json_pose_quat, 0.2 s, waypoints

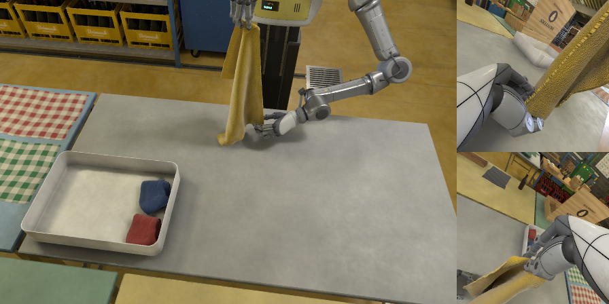R 497 -101 503, 0 0 -100, 97 -26 0, 0, tips 17 40 134, 26 55 136, 2 55 137, -12 51 131. L 479 -30 70, -30 -86 -42, -94 33 0, 31, tips 15 -27 134, 24 -75 135, 7 -74 135, -11 -74 131. Base. Camera 1423 -20 1065, -61 -9 -79, -15 99 1
{"right": {"position": [0.497, -0.101, 0.503], "rotation": [0.000, 0.793, 0.609, 0.000], "gripper": 0.000, "thumb": [0.017, 0.040, 0.134], "index": [0.026, 0.055, 0.136], "middle": [0.002, 0.055, 0.137], "ring": [-0.012, 0.051, 0.131]}, "left": {"position": [0.479, -0.030, 0.070], "rotation": [0.438, 0.490, -0.687, 0.311], "gripper": 0.031, "thumb": [0.015, -0.027, 0.134], "index": [0.024, -0.075, 0.135], "middle": [0.007, -0.074, 0.135], "ring": [-0.011, -0.074, 0.131]}, "base": [0.000, 0.000, 0.000]}

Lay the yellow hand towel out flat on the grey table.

{"right": {"position": [0.497, -0.101, 0.504], "thumb": [0.021, 0.077, 0.117], "index": [0.020, 0.036, 0.126], "middle": [0.006, 0.040, 0.129], "ring": [-0.011, 0.052, 0.131]}, "left": {"gripper": 0.025, "thumb": [0.015, -0.030, 0.134], "index": [0.024, -0.071, 0.135], "middle": [0.007, -0.069, 0.135], "ring": [-0.011, -0.070, 0.131]}}
